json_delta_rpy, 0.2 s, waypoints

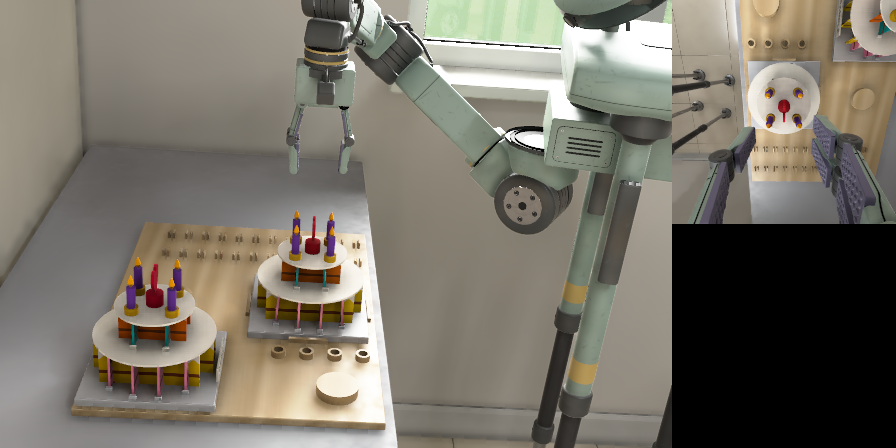R 565 249 1075, 0 0 -100, 98 21 0, 60. Camera 336 1499 1570, 14 -89 -43, -98 -19 7

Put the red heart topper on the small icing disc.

{"done": true}
